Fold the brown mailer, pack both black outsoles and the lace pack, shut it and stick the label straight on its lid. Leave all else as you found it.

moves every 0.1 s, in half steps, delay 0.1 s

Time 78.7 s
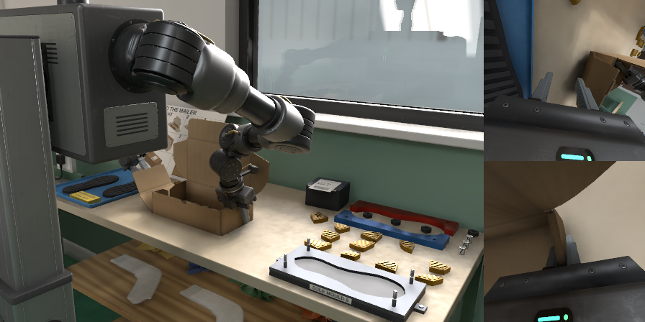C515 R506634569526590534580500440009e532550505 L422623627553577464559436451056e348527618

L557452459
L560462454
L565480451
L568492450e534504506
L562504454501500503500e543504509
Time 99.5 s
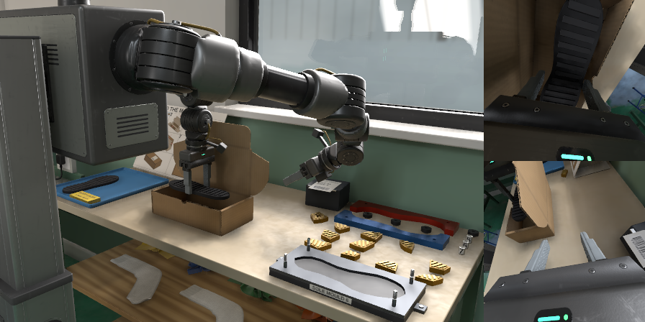C515 R540602572434557548560501580060e555531485 L469619580500600500440500420073e426517607

L500590500500500500500
L498566499e507544485
L498540499
L498520499
L500514500500500500517
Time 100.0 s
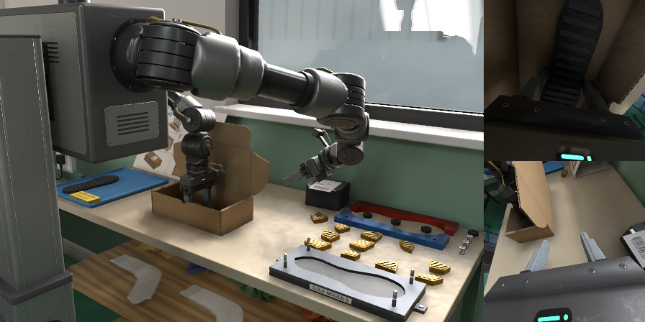C515 R541602572434557548560501580060e555531486 L469634580500600500440500420073e427528605

L500508500
hold
hold
hold
hold
L500454500
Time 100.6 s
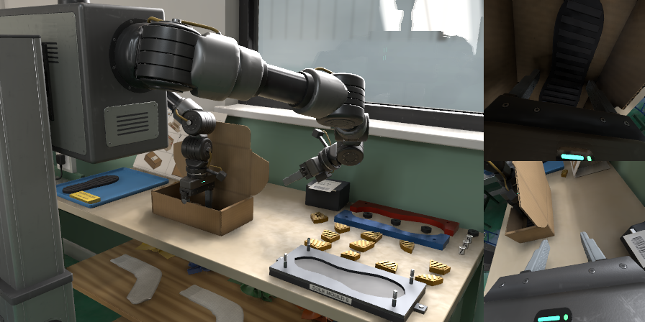C515 R540602572434557548560501580060e555531486 L469635580500600500440500420090e427529604

L500408500
L500380500e491410522
L491388503500496500500
L463416524500484500500
L431452548500470500500
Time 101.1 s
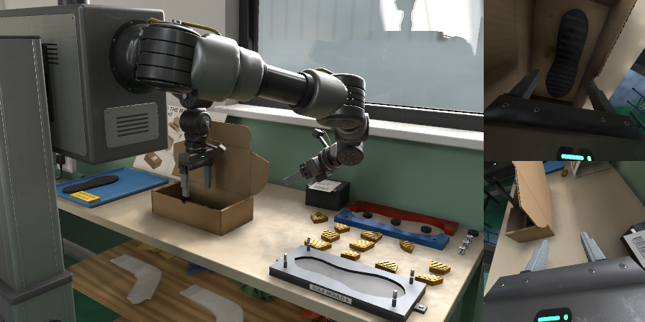C515 R541602572434557548560501580060e555531485 L467611581501600500444501417090e422512610

L408480561499462502500
L402490566499460502500e398488544
L403494564500460500500e394490538
L405492563500460500500e389490533
L405494563500460500500e387492526
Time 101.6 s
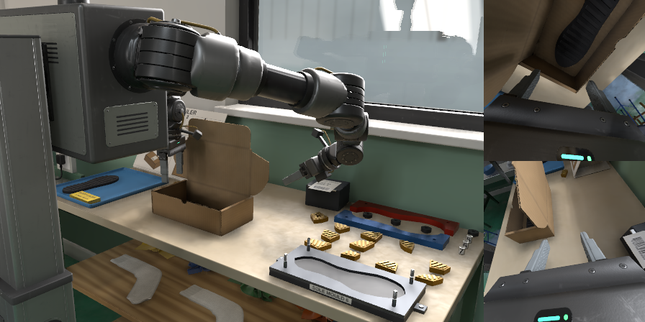C515 R540602572434557548560501580060e555531486 L443608597500600500475500403090e395509621

L405494565500460500500
L402496566499458502500
L402498566499458502500
L405500565500460500500
L405502563500460500500e394498492
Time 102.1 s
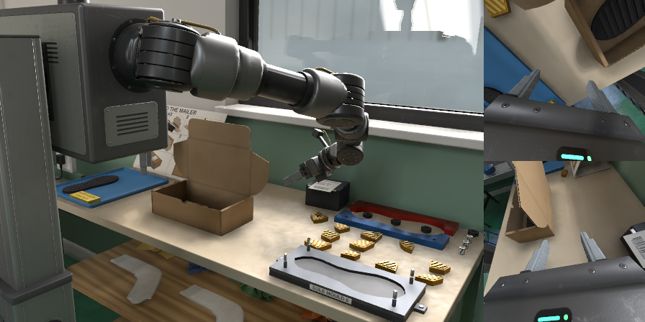C515 R540602572434557548560501580060e555531486 L419607614500600500511500401090e366508623

L405506563500460500500e404494487
L405508563500460500500
L405508565500458500500
L403508564500458500500
L405508565500460500500
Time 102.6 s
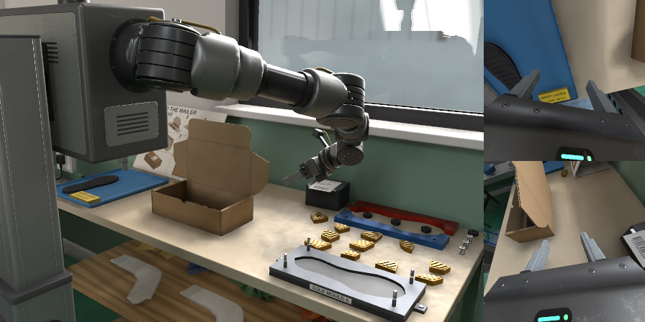C515 R540602572434557548560501580060e555531486 L395609630501600500546499411090e343509618

L405508565501460503500
L405508565501460503500
L405508563500460500500
L407520563500460500500e469504484
L413534559502462501500
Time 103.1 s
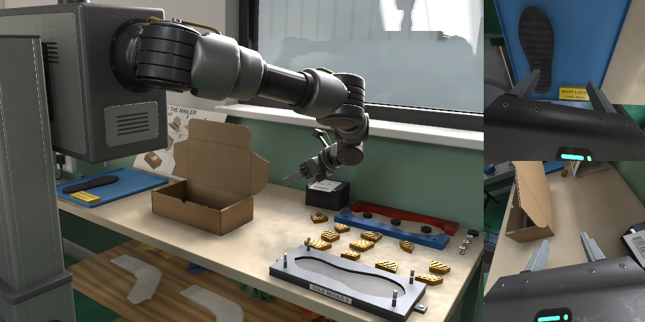C515 R540602572434557548560501580060e555531486 L370612646500600499574499433090e330511613

L444558539502476501500
L471576518502488501500
L494564506
L499536502
hold
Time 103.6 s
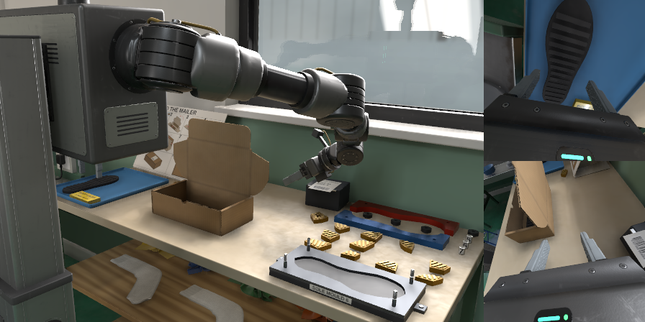C515 R541602572434557548560501580060e555531485 L362626652500600500581500442090e333517614

hold
L500500500500500500500
L500500500
hold
L499504504
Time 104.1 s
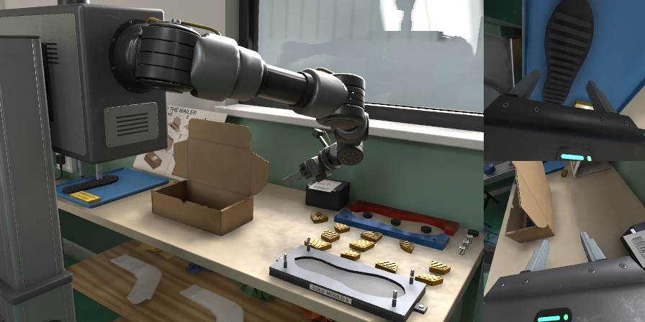C515 R540602572434557548560501580060e555531485 L362626652500600500581500442090e333517614

L495514515500504500500
L497522518500506500500
L498526512
L499526502
L501526498
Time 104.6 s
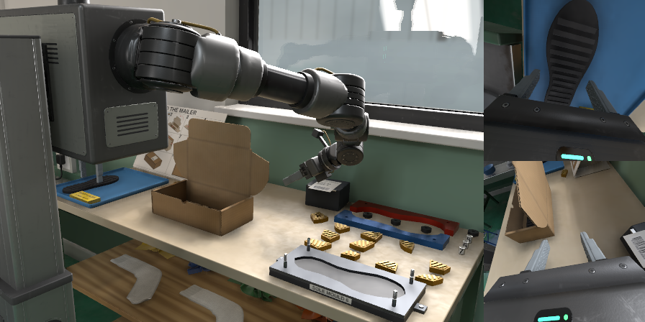C515 R540602572434557548560501580060e555531485 L361631655500600500580500440090e337520615

L501520498
L500516500
L500510500
hold
hold
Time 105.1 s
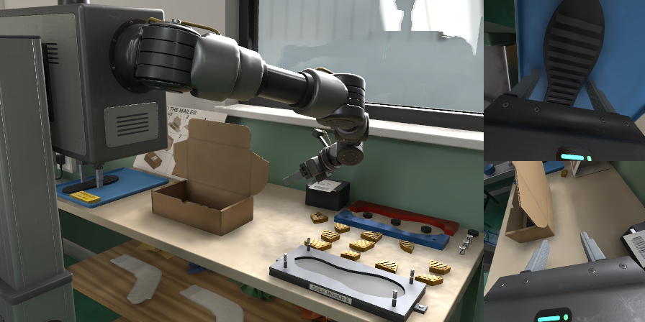C515 R540602572434557548560501580060e555531485 L362635654500600500580500440090e339522615

L500498500500500500460
L500498500500500500460
L500500500500500500460
hold
hold
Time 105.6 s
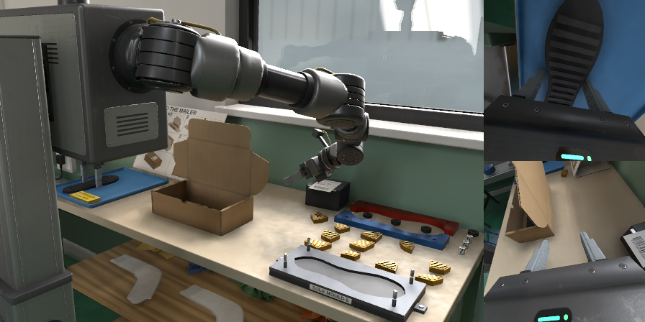C515 R540602572434557548560501580060e555531485 L361635654500600500580500440074e339522615

hold
L506460495500504500500e486470498
L511420491500508500500
L522396482500514500500
L535398469500522500500
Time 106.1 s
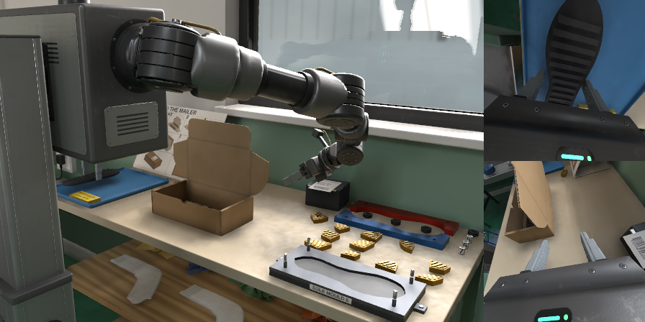C515 R540602572434557548560501580060e555531486 L364623653500600500577500436073e334515614

L551410457500532500500
L561432452500538500500
L566458449500540500500
L567478447497540501500e525482514
L565492447497540501500
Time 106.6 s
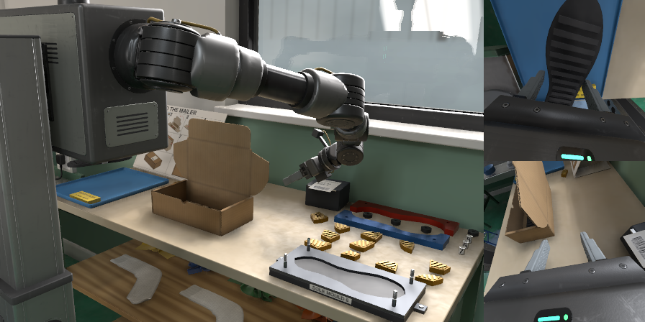C515 R540602572434557548560501580060e555531486 L378608641500600500553500415073e333508614

L566496449500542500500
L565498447500542500500
L567496447500540500500
L567498447498540499500
L565498447498540499500e551494518
